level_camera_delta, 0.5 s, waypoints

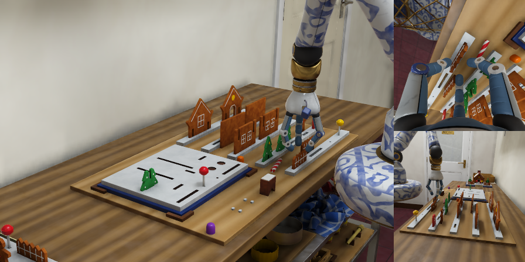R 277 539 1387, -1 100 -1, -82 0 58, 35, tips 0 -26 147, 22 13 147, -22 13 146. Camera 1397, 0 34 94, 100 -1 0

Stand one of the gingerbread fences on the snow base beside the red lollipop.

R500530499500499500474t500513500i488494500m512493500
